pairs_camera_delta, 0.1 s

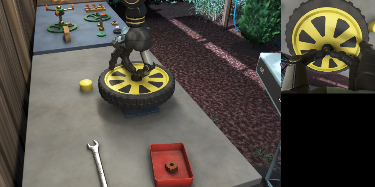R -16 -75 906, 0 84 55, -70 -39 60, 10, tips 0 -19 158, 30 103 172, 0 14 160, -30 102 173. Camera 563, 0 -84 -54

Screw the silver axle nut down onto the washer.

position x=+1 y=+0 z=+1 rotation rx=+0.1 ry=+21.0 rz=+13.6 grip=-10 thumb thumb_x=+0 thumb_y=+3 thumb_z=-1 index index_x=+0 index_y=+0 index_z=+0 middle middle_x=+0 middle_y=-5 middle_z=-3 ring ring_x=+0 ring_y=+1 ring_z=+0
